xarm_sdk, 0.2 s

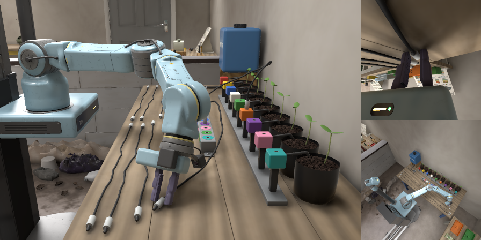R 499 -538 16, -21 -42 -88, 90 -43 -1, 19. Base. Camera 529 -1087 359, 0 95 -31, 100 0 -1
arm.set_servo_cartesian([499.3, -537.5, 16.0, -179.5, 28.1, 64.8])
arm.set_gripper_position(226)
base.move(0.0, 0.0, 0.0)

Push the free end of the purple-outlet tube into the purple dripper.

arm.set_servo_cartesian([499.1, -537.4, 16.2, -179.5, 28.1, 64.8])
arm.set_gripper_position(14)
